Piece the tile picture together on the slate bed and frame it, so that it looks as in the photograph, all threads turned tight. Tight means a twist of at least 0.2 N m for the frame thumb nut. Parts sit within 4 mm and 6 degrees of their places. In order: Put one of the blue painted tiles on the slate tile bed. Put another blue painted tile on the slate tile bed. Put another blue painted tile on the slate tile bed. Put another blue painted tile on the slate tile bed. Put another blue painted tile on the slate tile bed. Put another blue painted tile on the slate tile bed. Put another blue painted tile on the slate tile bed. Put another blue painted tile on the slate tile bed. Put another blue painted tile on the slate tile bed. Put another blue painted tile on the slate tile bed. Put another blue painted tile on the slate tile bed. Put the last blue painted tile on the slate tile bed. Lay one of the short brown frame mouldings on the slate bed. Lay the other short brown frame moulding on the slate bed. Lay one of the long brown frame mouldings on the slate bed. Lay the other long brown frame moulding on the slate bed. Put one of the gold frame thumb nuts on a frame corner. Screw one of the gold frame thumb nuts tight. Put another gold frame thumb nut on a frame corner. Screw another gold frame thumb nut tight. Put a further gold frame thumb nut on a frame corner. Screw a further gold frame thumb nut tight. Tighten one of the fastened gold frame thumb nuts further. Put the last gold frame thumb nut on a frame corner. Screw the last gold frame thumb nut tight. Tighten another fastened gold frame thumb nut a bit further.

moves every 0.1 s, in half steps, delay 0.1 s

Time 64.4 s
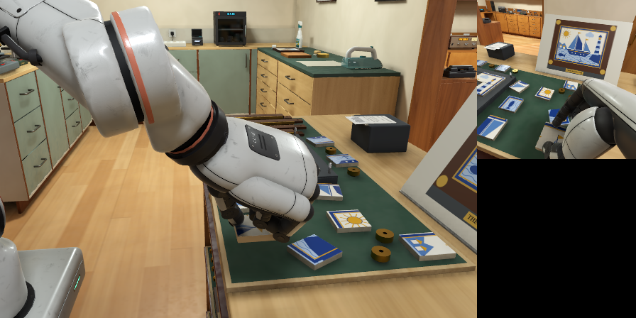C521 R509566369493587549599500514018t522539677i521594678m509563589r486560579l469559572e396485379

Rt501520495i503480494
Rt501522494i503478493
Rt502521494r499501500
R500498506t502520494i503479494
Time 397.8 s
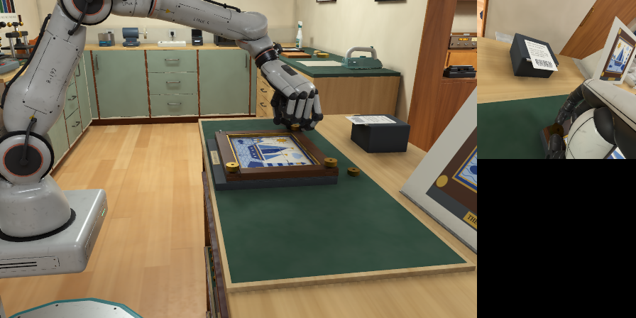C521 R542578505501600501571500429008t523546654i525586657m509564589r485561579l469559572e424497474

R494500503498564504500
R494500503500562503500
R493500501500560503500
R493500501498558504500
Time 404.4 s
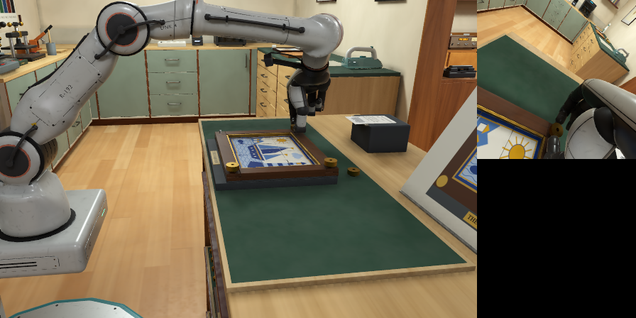C521 R543578506500600500499500600011t525543655i525589656m509562605r486557594l469555585e446510459

Rt500501499i500498499r500500499l501500499
Rt501508496i501492495m500500496r500501496l501501497
Rt501514494i502486493m500499495r500500496l501501496
Rt502515493i503485492m500500495r500500496l501501496
Rt502516494i503484493m500500495r500500496l501501496
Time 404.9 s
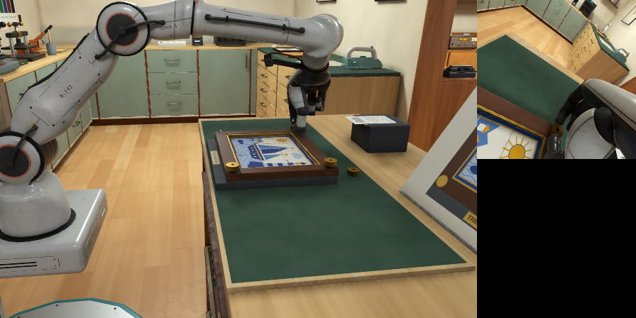C521 R543578506500600500499500600008t524545654i525586656m509561601r486557590l470556581e446510459

Rm500500496r500500496
Rm500500496r500501496l500501497
Rm500500496r500501496l500501497
Rm500500496r500501496l500501497
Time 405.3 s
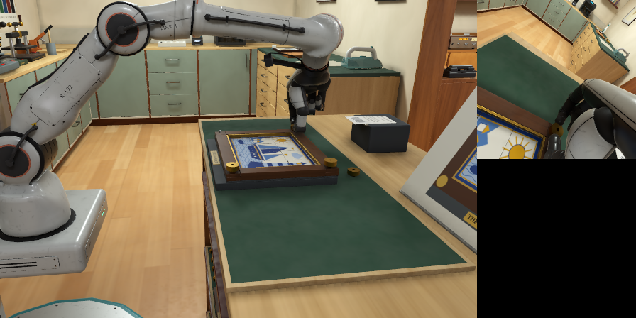C521 R543578506500600500499500600008t524545654i525586656m509562595r486558585l470558577e446510459

Rm500500496r499501496l500501497
hold
R499498496t502516493m500501497r499502498l500501498
hold
Rm500502498r500502498
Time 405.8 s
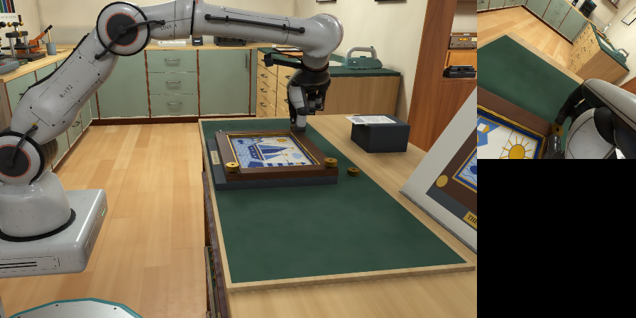C521 R543578506500600500499500600008t524545654i525586656m509562590r486559581l469559573e446510459

hold
hold
R499498496500522500500
R499498496500542500500
R497496494500550500500
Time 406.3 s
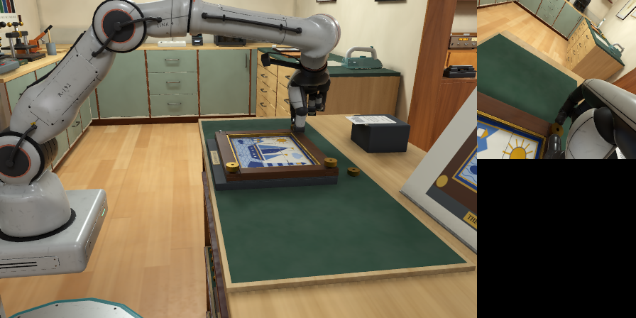C521 R543578506500600500510500599009t523545654i525586656m509564589r486561579l469560573e444508459

R499496496501550499500
R500496494500550497500
R496496496500548497500
R496496496500544497500
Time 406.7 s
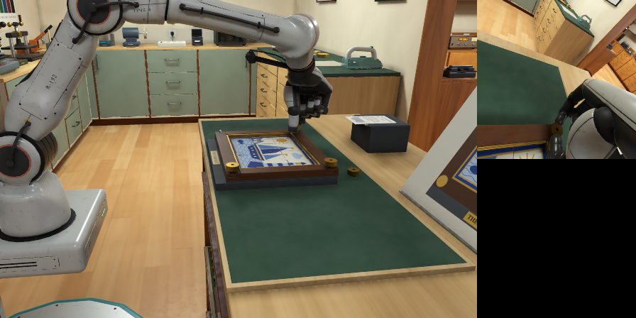C521 R543578505499600500548500588008t521545654i526586656m509564589r486561579l469560573e431498459

R496496496500540497500
R499496496500524497500t507516494
R499496496
hold
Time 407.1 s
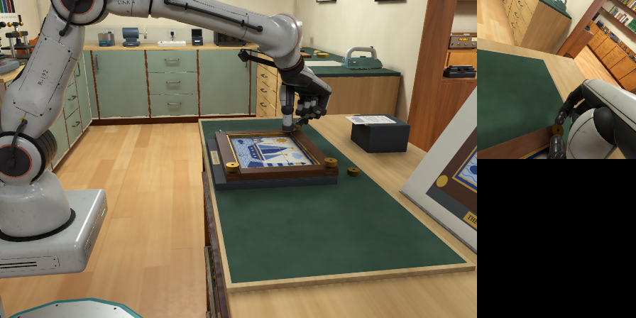C521 R543578505500600500563500578008t521545654i526586656m509564589r486561579l469560573e426495459

hold
Rt504508497i501492497
Rt499500500i500499500
R499496496500504500500t500499500i500501500
Rt501498500i500501500
Ri500501499
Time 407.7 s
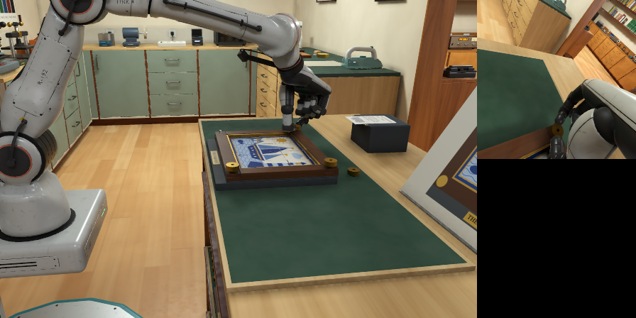C521 R543578505500600500564500577010t519544654i526588657m509564589r486561579l469560573e425495459

Rt501497500i500502499
Rt501493500i499508499m500499506r500500504l501497503
Rt501494500i498509499m500499508r500498505l500498504
Rt502497500i498505500m500499508r500497510l501497508
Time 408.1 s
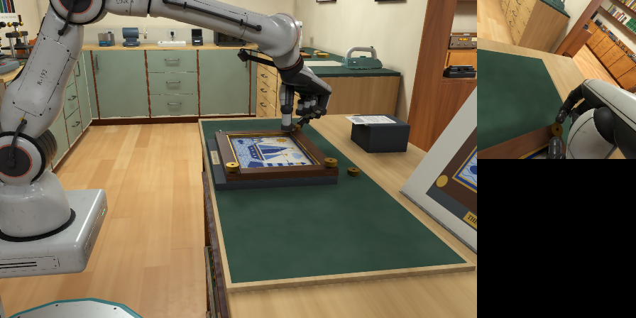C521 R543578505500600500564500577016t521540654i525592656m509563590r486560580l469559573e425495459

Rm500500509l500499505
Ri500499501m500499508r500500505
Rr500500503l501500502
Rm500500503r500500503l501500502
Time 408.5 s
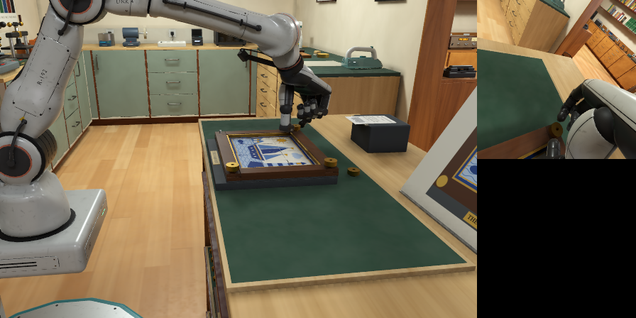C521 R543578505500600500564500577021t523537654i524597656m509562603r486558590l469556580e425495459

Rt501500501l501500502
Rr500500502l500500502
R499494499l500500502
R499486499
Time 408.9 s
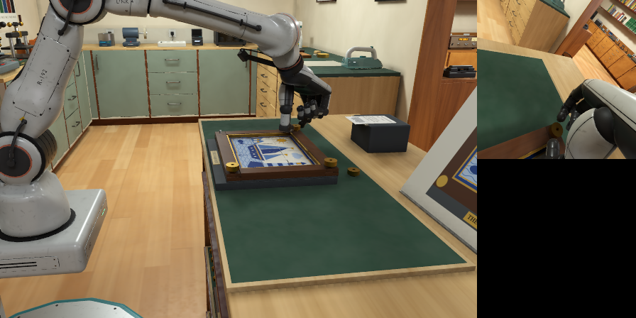C521 R543578505500600500564500577021t524537655i524597657m509562605r486558593l469556583e425495459

R499472499
R499458499
R500458480500496500500
R505470448500488500500
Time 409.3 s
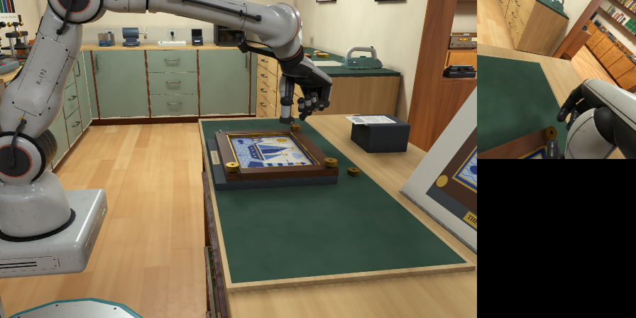C521 R543571505500600500564500577021t524537655i524597657m509562605r486558594l469556584e424495459

R510480413500482500500
R515486389500478500500
R515490377499476501500
R517494370499474501500
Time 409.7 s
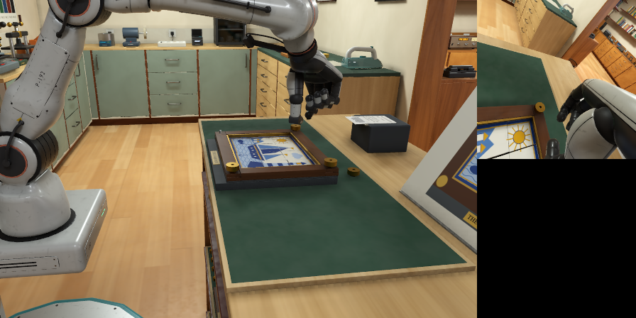C521 R545567485501600500553499585021t524537655i524597657m509562605r486558594l469556584e428496454

R517500370500474503500
R517504370500474503500
R515512380499474501500
R514518387497476503500
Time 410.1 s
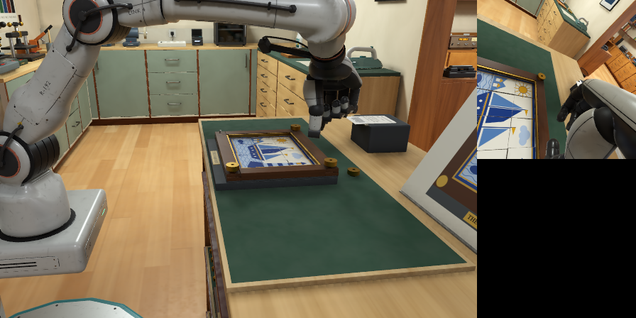C521 R549567458501600501535499594021t524537655i524597657m509562605r486558594l469556584e438503444

R511522407498482504500
R507522429499486501500
R504516460499492501500
R500506483
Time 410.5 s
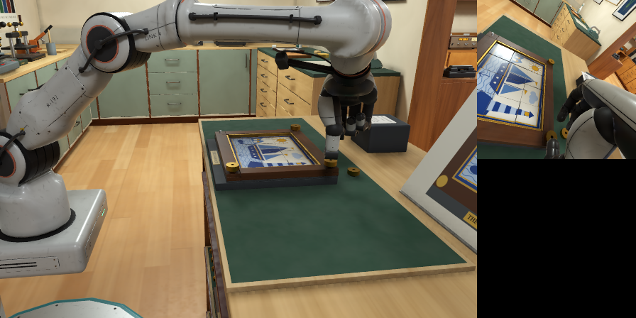C521 R551571440501600501522499597021t524537655i524597657m509562605r486558594l469556584e449514434

hold
hold
hold
hold
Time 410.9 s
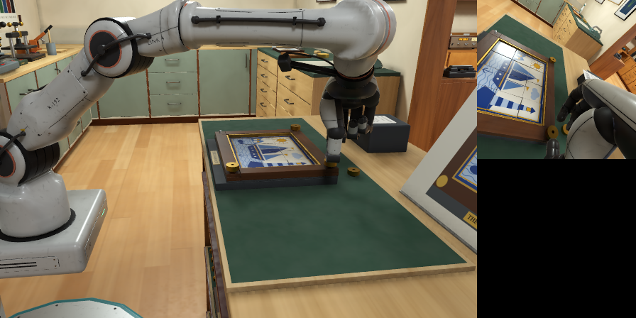C521 R552572439500600500522500598021t524537655i524597657m509562605r486558594l469556584e450517433

hold
R499500501
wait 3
R500502503
R501508504
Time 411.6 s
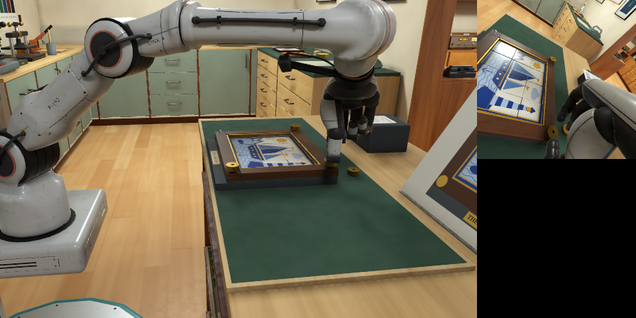C521 R552572439500600500522500598021t524537655i524597657m509562605r486558594l469556584e450517433

R500516503
R499520501
R500518500
R500514500
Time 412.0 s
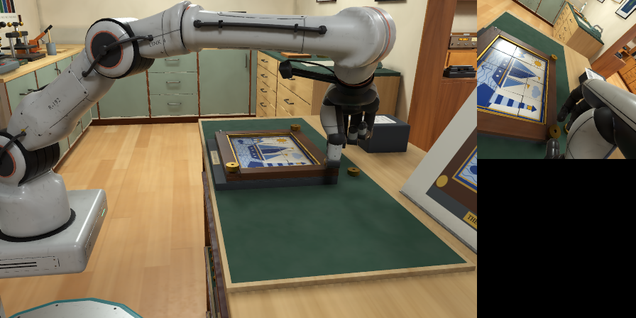C521 R552576440500600500522500598021t524537655i524597657m509562605r486558594l469556584e450517434

R499508499
R497502500
hold
Rt500505500i500495500
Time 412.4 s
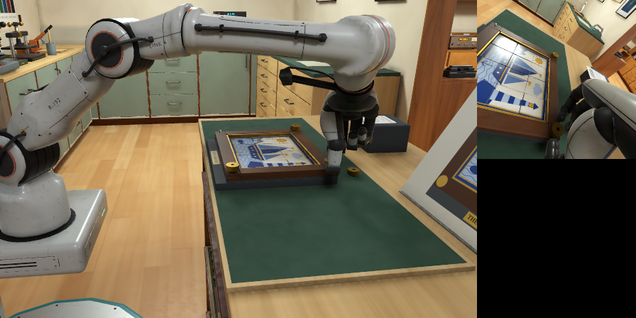C521 R552578440500600500522500598021t524537655i524597657m509562605r486558594l469556584e450517434

hold
Ri500495500
Ri500495500
Rt500501500i500495500
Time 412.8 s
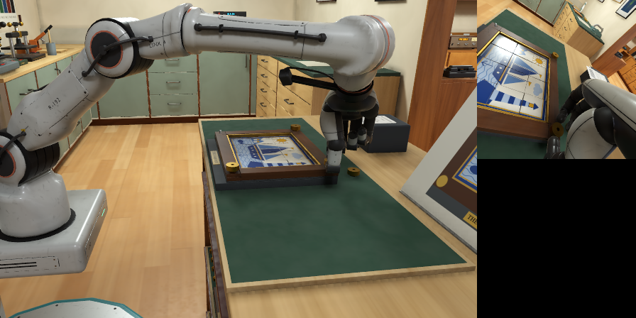C521 R552578440500600500522500598014t524542655i524592657m509562605r486558594l469556584e450517434

Rt500502500i501495500
Rt500503500i500499500
Rt500499499i500499499
Rt501505497i501493497m500500498r500500498l501500499
Rt501511495i502487494m500499495r500500496l501501496
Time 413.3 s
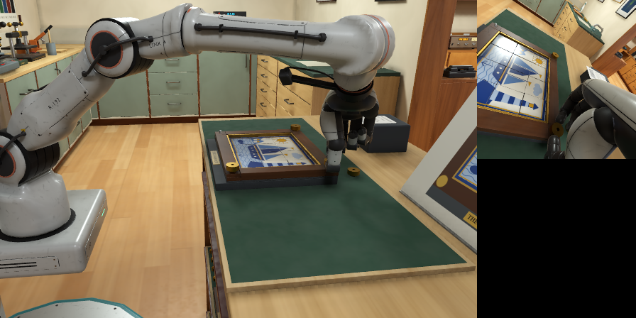C521 R552578440500600500522500598011t524543654i525589657m509562605r486558593l470556584e450517434

Rt502516494i503483492r500500496
Rm500500495r500500496l501501496
Rt501516494i503483492m500500495r500500496l501501497
Rr500500496l500501497
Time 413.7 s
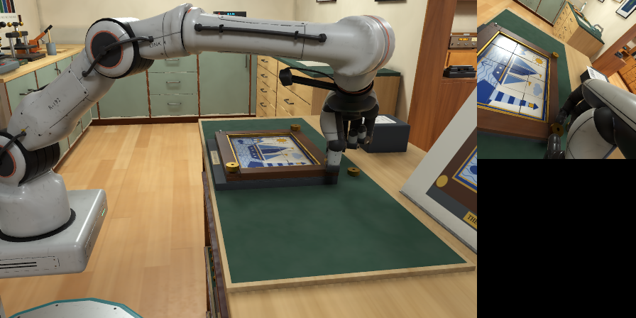C521 R552578440500600500522500598008t525545654i525587656m509562599r486558589l470557579e450517434

R499498499500498500500m500500496r500501496l500500497
Rm500500496r500501496l500501497
hold
R499498499500512500500t502515493m500501496r499501496l500501497
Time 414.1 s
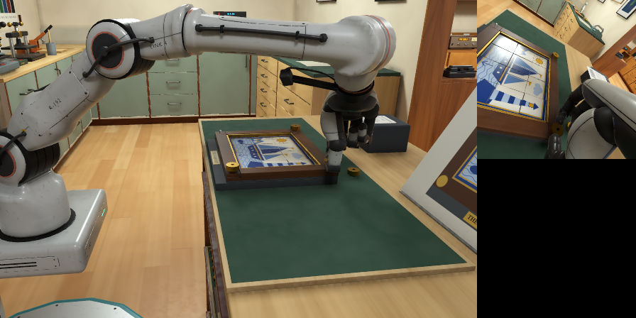C521 R552578440500600500522500598008t524545654i525587656m509562593r486558583l470558575e451517434

R497498497500534500500
R497496497499552499500
R497496497499558499500m500502498r500502498l500500499
R497496497500560497500
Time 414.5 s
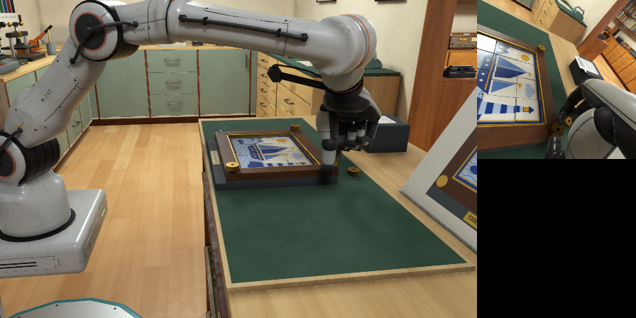C521 R552578440499600500547501588008t523545654i525587656m509563590r486559580l469559573e444510435

R497496497500560497500
R497496497500558497500
R497496497500554497500
R496494498499550496500
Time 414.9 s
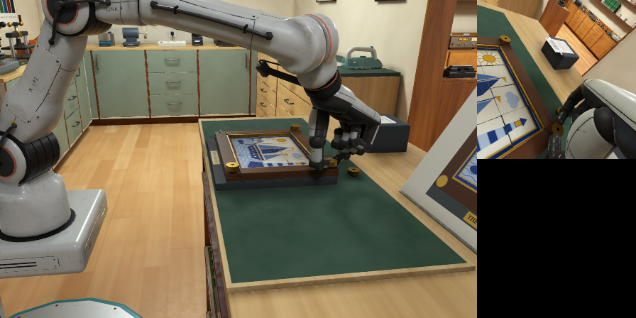C521 R552578440499600501580501560009t524545654i525586656m509564589r486561579l469559572e432499440

R496494498497546497500
R496494498499542499500
R496494498499540499500
R496496498499538499500
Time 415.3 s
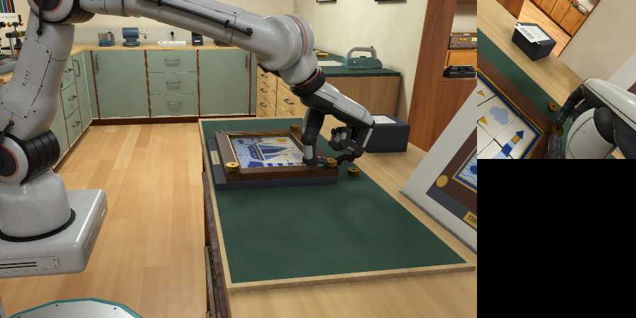C521 R552578439499600500597501526009t523545654i525586656m509564589r486561579l469559572e422493445

R496496498499536499500
R497494500499534499500
R497496500499532499500
R497496500499532499500
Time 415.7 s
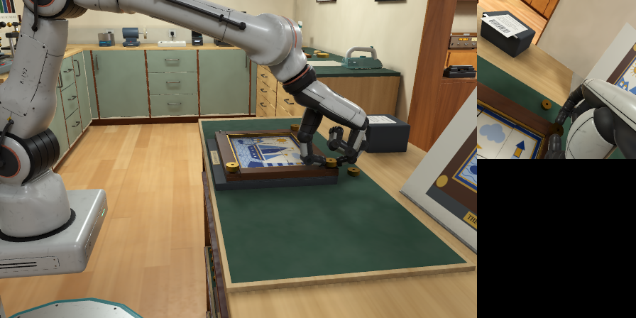C521 R551578439500600500600500503009t523545654i525586656m509564589r486561579l469559572e419492447

R497496500500532500500
R497496500500532500500
R497496500499532501500
R496496501499532501500
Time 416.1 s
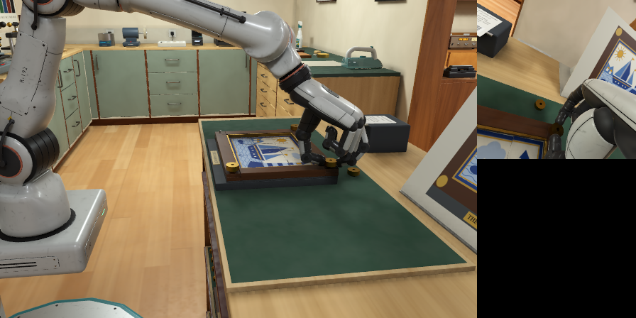C521 R551578439500600501598500478009t523545654i525586656m509564589r486561579l469559572e417491449

R496496501499534499500
R496496501500540500500t504515494
R496496501499544501500
R496496501499550501500
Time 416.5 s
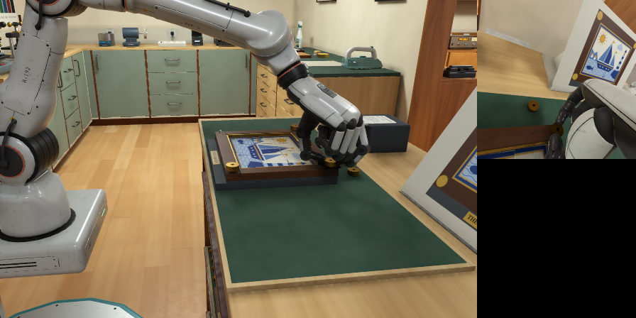C521 R551578439500600501588500452009t524545654i525586656m509564589r486561579l469559572e418491451

R494498503499558501500
R496498504499564501500
R496498504500564503500
R496498504500566503500
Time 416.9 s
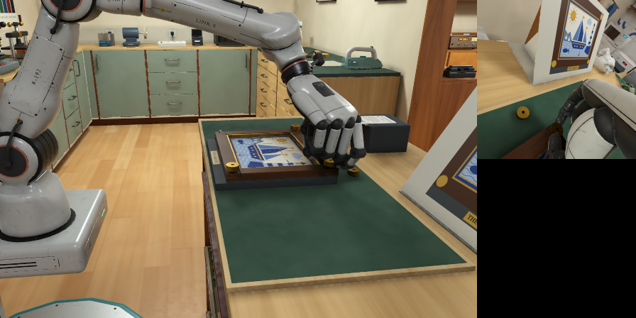C521 R551578439501600500554500416009t523545654i525586656m509564589r486561579l469559572e426495455

R496498504500566503500
R497500506500564503500
R497500506500562503500
R497500506501560504500
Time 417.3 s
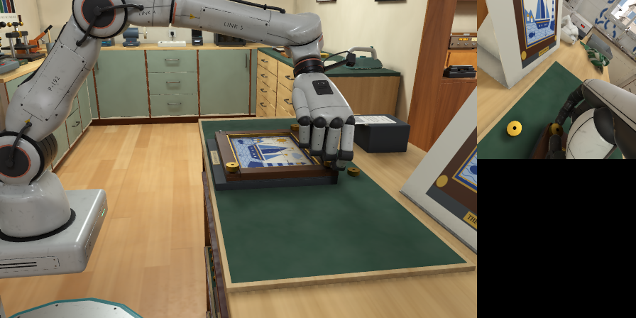C521 R551578440502600499509499400009t522545654i525586656m509564589r486561579l469559572e439504459

R496500504501558504500
R496500504503542503500
R498500504501520501500t507516493i503485493
hold
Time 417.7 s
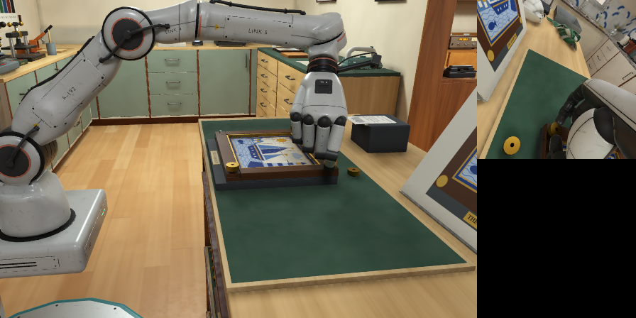C521 R550577440501600500479500402008t521545654i525586656m509564589r486561579l469559572e448512460

hold
Rt506512495i502489495
Rt502504499i500496499
Rt500499500i499500500
Rt500499500i500501500
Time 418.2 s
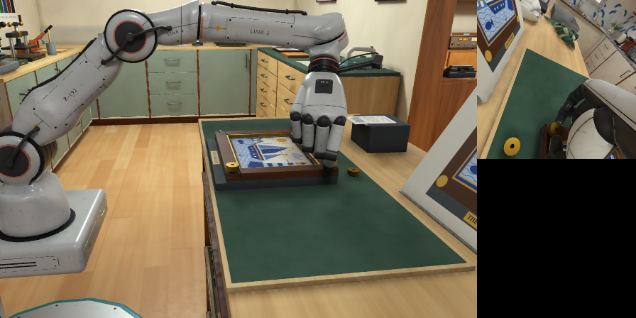C521 R550577440501600499478499402009t520545654i525587657m509564589r486561579l469559572e449513460

R499502501t501498499i500501499
Rt501498499i500501499
Rt501494501i499505499m500499503r500499502l500499502
Rt502492501i499509500m500499508r500496504
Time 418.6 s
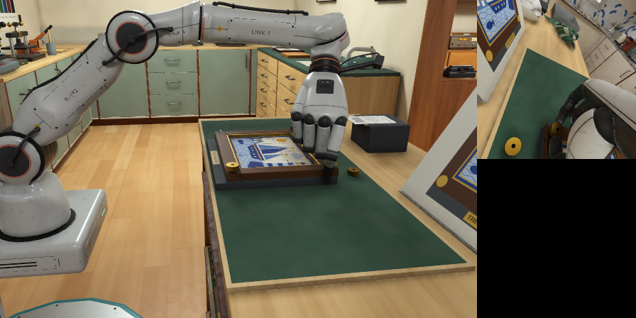C521 R551578440501600499478500402013t521542654i525589656m509564589r486560579l469559572e450514460

Rt502495501m500499508r500498509l501497507
Ri500503501m500500509r500499506l501499504
Rt501500500m500499508r500500504l502497505
Ri500499500m500499507r500500503l501498504
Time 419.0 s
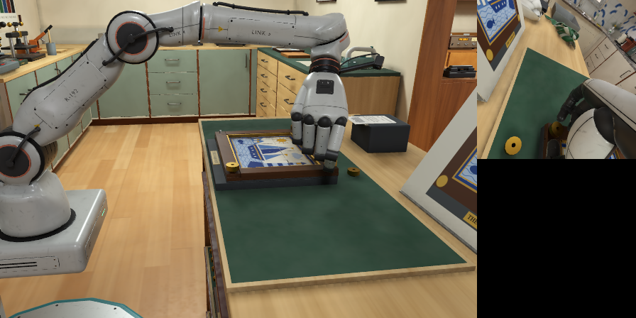C521 R551578440500600500478500402023t523536655i524597656m509563600r486558587l469557578e450514461

hold
Rr500500503l500500503
Rr500500503
R499498499500496500500t500499500i499502500r500500503l500501502
